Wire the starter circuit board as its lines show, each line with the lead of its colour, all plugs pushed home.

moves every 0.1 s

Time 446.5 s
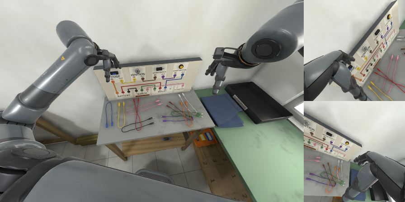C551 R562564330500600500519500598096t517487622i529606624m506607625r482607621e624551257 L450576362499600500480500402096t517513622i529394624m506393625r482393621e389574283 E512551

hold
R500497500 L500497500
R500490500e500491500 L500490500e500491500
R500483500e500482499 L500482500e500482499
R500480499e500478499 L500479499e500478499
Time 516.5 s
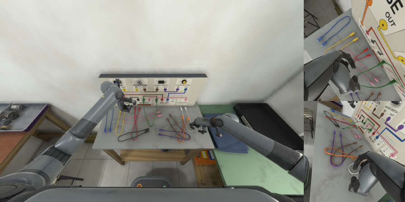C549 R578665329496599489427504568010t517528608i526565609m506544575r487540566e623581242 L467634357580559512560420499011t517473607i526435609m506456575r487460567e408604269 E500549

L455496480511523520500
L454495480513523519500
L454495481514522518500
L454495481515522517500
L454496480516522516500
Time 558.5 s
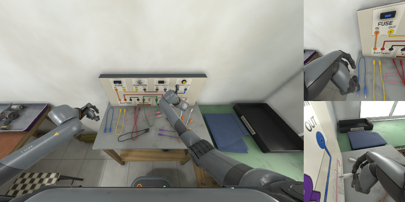C549 R560655379510582556586522453000t514537608i524551609m506544566r487542558e553611278 L418631336536593512556489418011t517473607i526435609m506456575r487460567e378576226 E500549

R499493503502499500500t504506497i500494496
R499493504503500500500
Rt504507497i500493496
Rt504508496i499492495
hold
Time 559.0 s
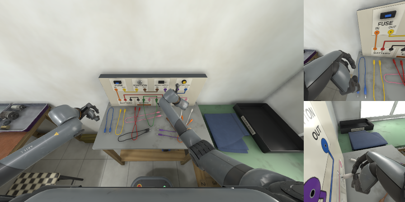C549 R559653380510581558586523454000t514537608i524551609m506544566r487542559e553612277 L418631336536593512556489418011t517473607i526435609m506456575r487460567e378576226 E500549

Rt504509496m500501499r500500499
Rt504510495i499491494
hold
hold
Ri499490493m500500499r500501499
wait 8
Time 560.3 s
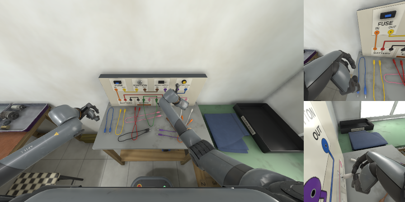C549 R559653380510581558586523454000t514538608i524551609m506545564r486543557e553612277 L418631336536593512556489418011t517473607i526435609m506456575r487460567e378576226 E500549

R500500497
R500501493
R499509487i499491494m500500499r500500499
R499515484500499500500i499490494
R500513489t504507497i500493496
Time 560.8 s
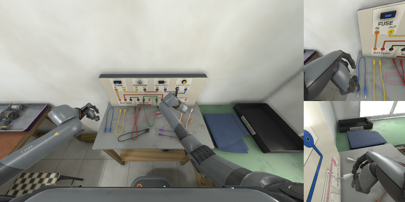C549 R559658374509581558586523454000t514538608i524550609m506545563r486543556e554614273 L418631336536593512556489418011t517473607i526435609m506456575r487460567e378576226 E500549

R500508496t504504498i500495497
R500505499t504505498
R500502500m500500501r500500501
hold
hold
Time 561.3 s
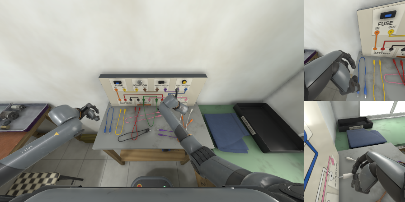C549 R559659374509581558586523455000t515537608i524550609m506545564r486543557e554615272 L418631336536593512556489418011t517473607i526435609m506456575r487460567e378576226 E500549

R501498504501502501500
R502497508502503501500
R501497508502502501500
R501498505
R501498503501501501500
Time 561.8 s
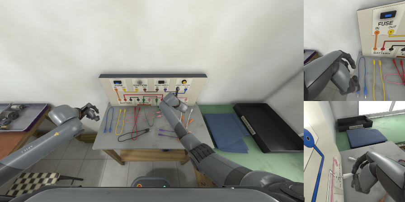C549 R560658377510579560584526452000t515537608i524550609m506545564r486543557e553613274 L418631336536593512556489418011t517473607i526435609m506456575r487460567e378576226 E500549

R501497503
R500497503500500500500
R499496502
R499493501
R499491501
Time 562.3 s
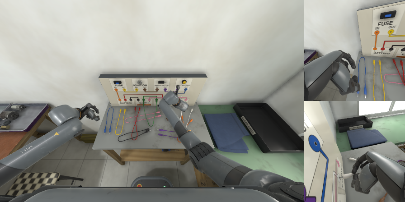C549 R559655378510579560584526452000t515537608i524551610m506545564r486543557e553613275 L418631336536593512556489418011t517473607i526435609m506456575r487460567e378576226 E500549

R499490502
R499490503t504507497i500494496
R499494503t504508496i500493495
Rt504509496i499492495m500500499
Rt504510495i499491494r500500499
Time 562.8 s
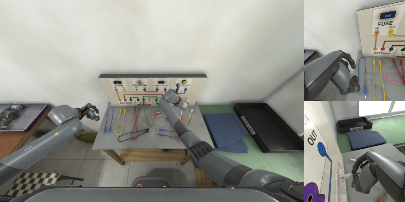C549 R559653379510579560584526452000t514538608i524551610m506545564r486543557e553612276 L418631336536593512556489418011t517473607i526435609m506456575r487460567e378576226 E500549

Ri499490493
Rt505510495
R499500504
R499500508
R499499512
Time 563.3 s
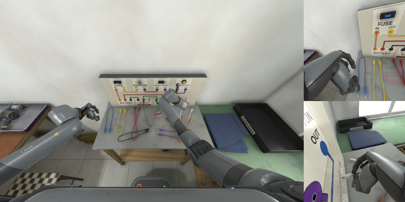C549 R559653381510580560584526452000t513538608i524551610m506545563r486543556e552611278 L418631336536593512556489418011t517473607i526435609m506456575r487460567e378576226 E500549

R498498515
R498499515
R498499515 L500501502
R497498513 L499501502
hold
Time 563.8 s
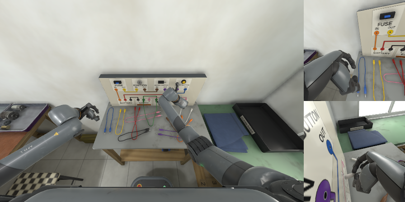C549 R559653383511580559583525451000t512540607i524553609m506545563r486543556e551609282 L418630336536593513556490418011t517473607i526435609m506456575r487460567e378576227 E500549

hold
hold
R498498507t506506497i499490495m500500501r500500501
R498499503t506499499i500499498m500499505r500498504
R498499502t505491500i501509499m500501507r500499505
R499499502t504488501i501512500m500499509r500497507 L500501501
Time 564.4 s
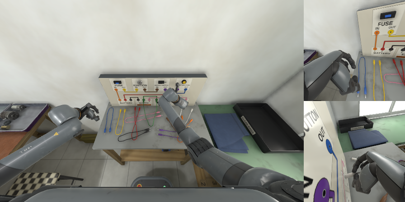C549 R559653382510579560584526452000t514538607i525555609m506544568r487541559e551610279 L418631336535593512556489418011t517473607i526435609m506456575r487460567e378576226 E500549

Rt504488502i501512500m500499507r500498507
Rt502492501i500506500r500499505
R502501499t501498500i500501500m500500502 L502499501
R502500498
R501497496e505502498
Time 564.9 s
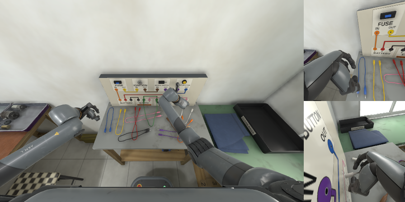C549 R559653382510579560584526452011t518527608i526565609m506544575r487540566e552610279 L418631336536593512556489418011t517473607i526435609m506456575r487460567e378577226 E500549

R500493494
R499489490
R498486487499500500500 L500500499
R503485481497501499500 L499500499
R510487475495502499500
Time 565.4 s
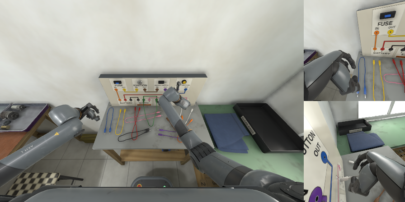C549 R559647375510580559584525451010t518527608i526565609m506544575r487540566e554613274 L418631336536593512556489418011t517473607i526435609m506456575r487460567e378577226 E500549

R521501475493503499500
R529516478491504499500
R533524484490504500500
R532527492491502501500
R523526504494501502500
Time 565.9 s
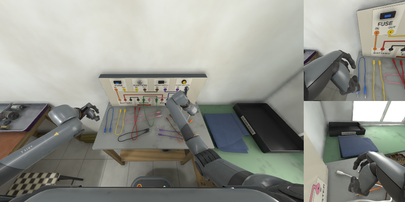C549 R574655365513588545581516444010t518527608i526565609m506544575r487540566e559616270 L418631336536593512556489418011t517473607i526435609m506456575r487460567e378576226 E500549

R513523514497501501500
R505518515
R501514511
R499507505
hold
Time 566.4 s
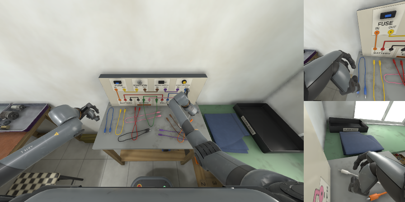C549 R578664371513590542580515442010t518527608i526565609m506544575r487540566e558612277 L418631336536593512556489418011t517473607i526435609m506456575r487460567e378576226 E500549

R500500500
hold
Rt500503500i500497500
R503503502499498499500t500502499i500499499
R506508503498495497500t500505498i500496498m500500498r500500499
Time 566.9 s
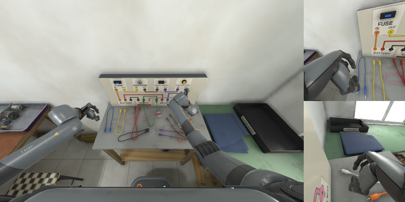C549 R578665371513590542581515443008t518529608i525563609m506544575r487540566e559612277 L418631336536593512556489418011t517473607i526435609m506456575r487460567e378577226 E500549

R510516505498491496500t500501500i500500501m500501500r500500501
R512522506498490495500t500501500i500497500m500500499r500500499
R509518504499494496500t500504499i499495498m500500497r500500497
R503511502500498499500t500499500i500499500m500500501r500501500
R500506500500499500500t500502500i500498500m500500501r500500501
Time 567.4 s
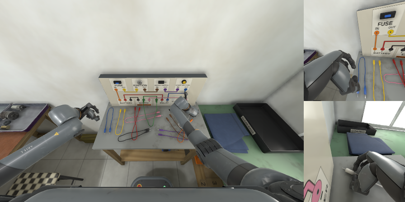C549 R583673374514590541588507453002t518533606i525559607m506544573r487540564e560611279 L418631336535593512556489418011t517473607i526435609m506456575r487460567e378577226 E500549

R499504499t499498502i500502502m500500502r500500502
Ri500502501m500500501r500500501
hold
R500505499t498497502i500502501
Rt498496503i500502501
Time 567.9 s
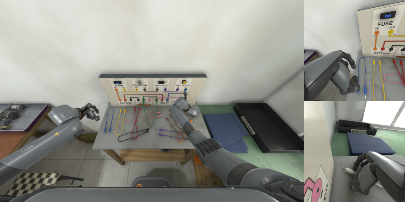C549 R583673374514590541588507454002t518534606i525560608m506544575r487540567e560611279 L418631336536593512556489418011t517473607i526435609m506456575r487460567e378577226 E500549

hold
Rt499500502i500499501
R500504499t499503502i500496501
R500504498t499503501
Rt499503501i499495500
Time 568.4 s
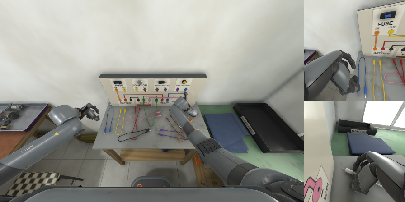C549 R582673374514590542588508454000t518535607i525558610m506544575r487540567e561611279 L418631336536593512556489418011t517473607i526435609m506456575r487460567e379577226 E500549

Rt499499500i500498499
Rt500503499i500496497m500500498r500500498
Ri500497498m500500497r500500497
Ri500497498
Rt499503500i500497499m500500497r500500497
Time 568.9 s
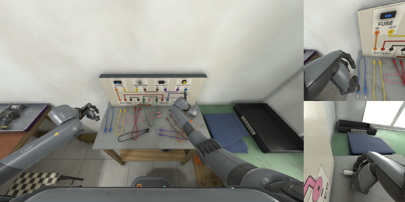C549 R582673374514590541588508454000t519536606i525555608m506544572r487540564e560611279 L418631336536593512556489418011t517473607i526435609m506456575r487460567e379577226 E500549

Ri500496498m500500497r500500497
Rt500504499m500500497
R501504498t500505499i500495498m500500497r500501498
Rt500506498i500495497m500500497r500501498
R501500497i500494497m500500497r500501498
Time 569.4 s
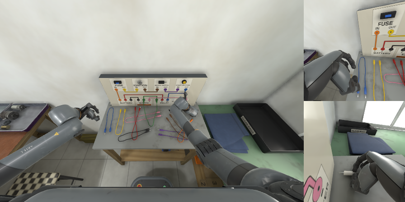C549 R582673374514590541588508454000t518537606i525554608m506544568r487541560e560611279 L418631336536593512556489418011t517473607i526435609m506456575r487460567e379577226 E500549

R501496496t500507498m500500497r500501498e506502495
R501489495t501508497i500493496r500501498
R500482493t501505499i500495498m500501498r500501498
R497475490t501502500i500497499
R494469488501499501500
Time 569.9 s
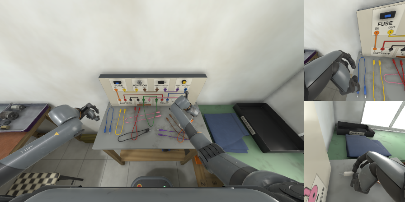C549 R582666370514590541588508454000t517538607i525554609m506545564r486543557e563613274 L418631336536593512556489418011t517473607i526435609m506456575r487460567e378577226 E500549

R486466488501498501500t501504499i500495498
R477466488502496502500t501505498i499494497
R467473493503495503500t501507497i499493496
R460482499503494504500t501508496i499493495r500500499
R455490502504492505500t502507497i500494496m500500499e488502497
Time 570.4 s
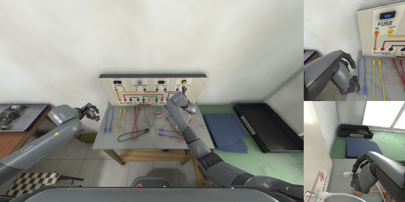C549 R567650366505589546591514462000t516538607i524553609m506545564r486543557e560617267 L418631336536593512556489418011t517473607i526435609m506456575r487460567e378577226 E500549

R454496503504492505500t502503499i500497498e489502497
R456502504503492506500m500500501r500500501e486500499
R459506507502493506500e486499502
R470513512502495504500i500496498
R482520517501497503500
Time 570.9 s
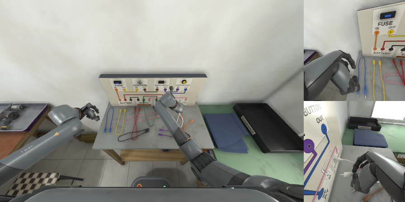C549 R544652369491586551594525475000t516538607i525553609m506545565r486543557e553617268 L418631336536593512556489418011t517473607i526435609m506456575r487460567e378577226 E500549

R493519516t502504498
R499513512t502505497i500495497m500500499
R500507506t502506497i500494497r500500499
Rt502504498i500496498
hold
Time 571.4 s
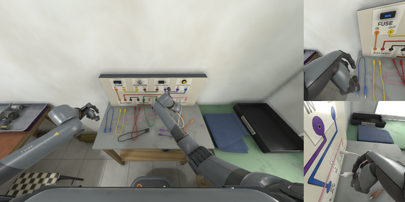C549 R542658375489586551594526476000t516538607i524553609m506545564r486543557e551615272 L418631336536593512556489418011t517473607i526435609m506456575r487460567e378576226 E500549

Rm500500501r500500501
R501500500
R501501502500507504500
R501501505500513508500e496493511
R501500506500514509500e501492513
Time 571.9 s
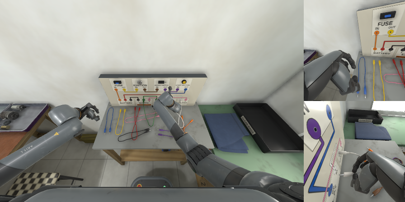C549 R542658376489585552589532467000t516538607i524553609m506545565r486543558e550613274 L418631336536593512556489418011t517473607i526435609m506456575r487460567e378576226 E500549

R502500505500513507500e500494510
R501501503500509505500e497496507
R500500502500506504500
R500499502
R500498503
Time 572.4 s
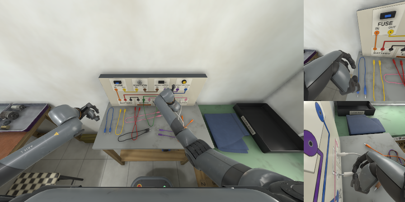C549 R543658378489584553580539454000t516538607i524553609m506545565r486543558e549611278 L418631336536593512556489418011t517473607i526435609m506456575r487460567e378576226 E500549

R501497503
R501497502501500500500
R501496501
R501494500502500500500
R501493501503500500500
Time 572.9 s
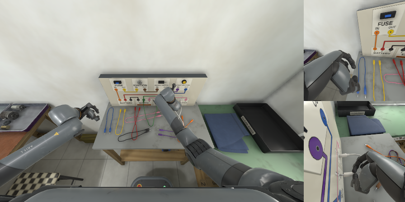C549 R543656378489583555580540455000t516538607i524553609m506545565r486543558e549611278 L418631336536593512556489418011t517473607i526435609m506456575r487460567e378576226 E500549

R501493502m500499501r500499501
R501493502502500500500
R501493503503500500500t502505497i499495497
Rt503506497i500494497
Rt503507497
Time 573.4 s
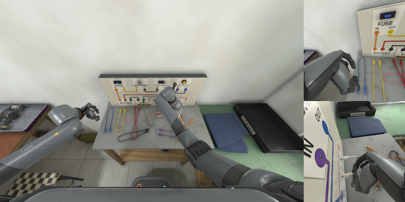C549 R544653379489581558579542456000t515538608i525553608m506544566r487542558e550612277 L418630336536593512556489418011t517473607i526435609m506456575r487460567e378576226 E500549

Rt503504498i500496498
Rm500500502r500500501
R499499502r500500502
R498499504
R498499508m500500502r500499502
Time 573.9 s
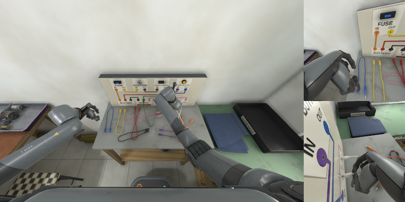C549 R543653380489581558579542456000t515538608i525553609m506544567r487542560e550611278 L418630336536593512556489418011t517473607i526435609m506456575r487460567e378576226 E500549

R498499511
R498499514
R498499515
R499499513
Rt504503499i499492496m500500499
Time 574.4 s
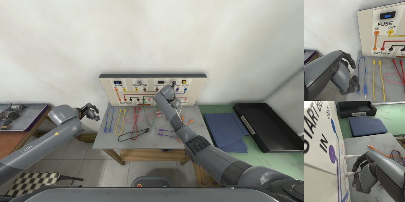C549 R543654383490581557579542455000t513540605i525556610m506544569r487541561e549609282 L418630336536593512556490418011t517473607i526435609m506456575r487460567e378577227 E500549

R500498510t505504500r500501499
hold
Rt505504499i499490495m500500498r500501498
R500498509 L501502503
R499499505t505500499i500494496m500500501r500499500 L507506504499502501500
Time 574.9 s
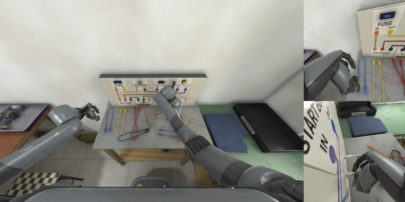C549 R543653384490581558579542455000t513541606i525556610m506544567r487542559e549609282 L419631336535593512556490418011t517473607i526435609m506456575r487460567e378577227 E500549

R499499502t504492502i500503498m500500505r500499504 L513510505499504503500
R499499501t504488502i501508499m500499507r500499506 L520514506498505504500
Rt504487503i501510500m500500506r500500506 L526518506498507505500
Rt503489502m500500505r500499504 L532522507498509506500
R500501500t500496500i500503500 L536524508498510506500
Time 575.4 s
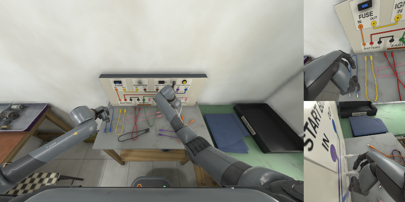C549 R543653383489581558579542456011t518527608i526566609m506544575r487540567e549609280 L432641339528596504545491411011t517473607i526435609m506456575r487460567e381584235 E500549

L537525508499510507500
R501500499t500501500i500499500 L538526508499510508500
R502496497t500501500m500501500 L537526507500510507500
R501492495 L534527507500509506500
R501487492m500500499 L527527505500507505500e517515517
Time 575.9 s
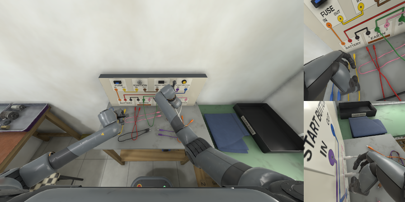C549 R543651381489581558579542456011t517527608i526565609m506544576r487540567e549610279 L451656343515599499529495405011t517473607i526435609m506456575r487460567e392598249 E500549

R503483489500498500500 L518525503500505504500
R510479483499492498500 L509521501
R517477477498486497500e522513479 L503516500
R524481473497479496500e533514474 L501508499
R529486472497474494500e543512470
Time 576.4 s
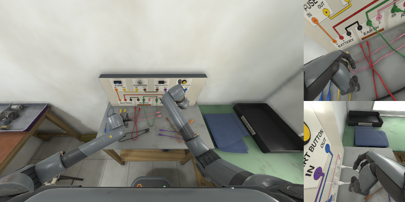C549 R552640369479583552590536477010t517528608i526565609m506544575r487540567e559616269 L455665343512599498527495404011t517473607i526435609m506456575r487460567e397602252 E500549

R531490472498471493500e547508467
R531492474498471494500e544504466
R530493475498471494500e542500465
R530492475499471493500e542495464
R531492474500471493500
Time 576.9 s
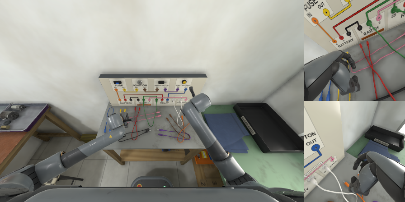C549 R568636354467588534593524530010t517528608i526565609m506544575r487540567e584617250 L455665343512599498527495404011t517473607i526435609m506456575r487460567e397602252 E500549

R530492474500471494500
R530492475500470494500
R529493476501471494500
R526493478502475494500
R522494482502479495500
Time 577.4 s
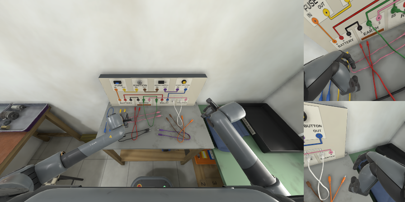C549 R584632341464592517567513573010t517528608i526565609m506544575r487540567e602608229 L455664343512599498527495404011t517473607i526435609m506456575r487460567e397602252 E500549

R516496487501484497500
R511497491500489498500e513485487
R506498495500494499500
hold
R501500500
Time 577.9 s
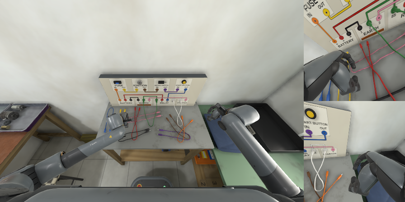C549 R588631337464592513556510582010t517528608i526565609m506544575r487540567e608601222 L455665343512599498527495404011t517473607i526435609m506456575r487460567e397602252 E500549

hold
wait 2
L498503503t500496500i500504500
L496507506501500500500t500498499i500502499m500500499r500500499
L494514509t500499500i500501500m500500499
L492520510i500501500
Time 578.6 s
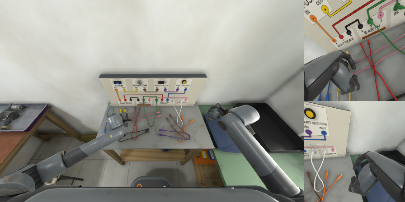C549 R588631337464592513556511582010t517528608i526565609m506544575r487540567e608602222 L453668346512599499527496404008t517471607i525437608m506456574r487460566e398603253 E500549

L495516507t500497499i499504499m500500499r500500499
L498509503t500497500i500502500m500500501r500500501
L500506500t500497499i500502499m500501500r500499500
L500504499t500500501i500499501m500500501r500500501
Lt500499500i500502500
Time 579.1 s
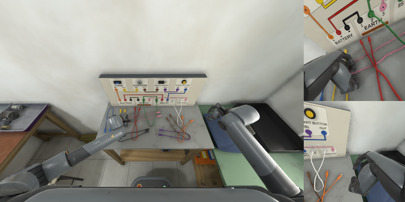C549 R588631337464592513556511582010t517528608i526565609m506544575r487540567e608602222 L452674348512599499527496404004t517468607i525440608m506457574r487459566e399604253 E500549

L500501500t501496499i500505499m500500497r500500498
Lt500500501i500498501m500500501r500500501
Lm500500501r500500501
L500501499i500495502r500500501
L500503499t499503501i500496502
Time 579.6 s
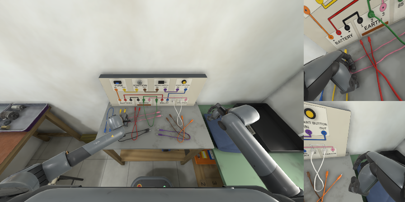C549 R588631337464592513556511582010t517528608i526565609m506544575r487540567e608602222 L452674348512599499527496404002t518467607i525440608m506456575r487460567e400604253 E500549

L500505500
L500500500i500496502
Lt499503501i500496503
hold
Lt500499500
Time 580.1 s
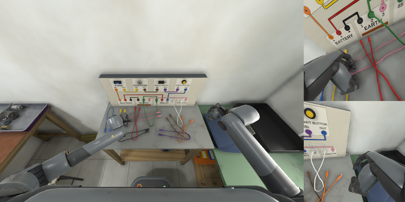C549 R588631337464592513556511582010t517528608i526565609m506544575r487540567e608602222 L452673348512599499527496404006t517470608i525438609m506456575r487460567e400605253 E500549

hold
hold
Lt500498500i500501501
L499502500t500495500i499505500
hold
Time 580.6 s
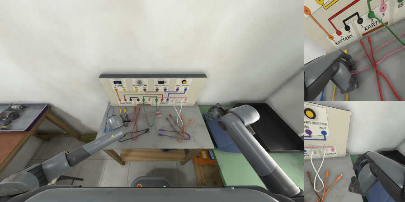C549 R588631337464592513556511582010t517528608i526565609m506544575r487540567e608602222 L452673348512599500527496404001t517466608i525441609m506456575r487460567e399604253 E500549

Li499506500
Lt500497500i499505500
Li499505500
Lt500497500i499505500
Lt500496500
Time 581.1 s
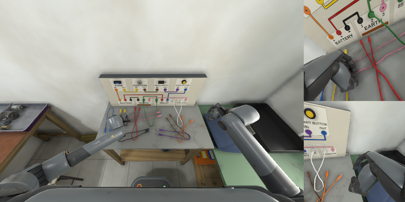C549 R588631337464592513556511582010t517528608i526565609m506544575r487540567e608602222 L452673348512599500527496404000t517462608i524448609m506456575r487460567e399604253 E500549

Lt500496500i499505499
Lt500495499
Lt500499499i500502499
Lt501496498i500504497m500500499r500500499
Lt501494497i499506496m500500497r500500497
Lt501493496i499507495
Lm500500497r500500497
Lm500500497r500500497
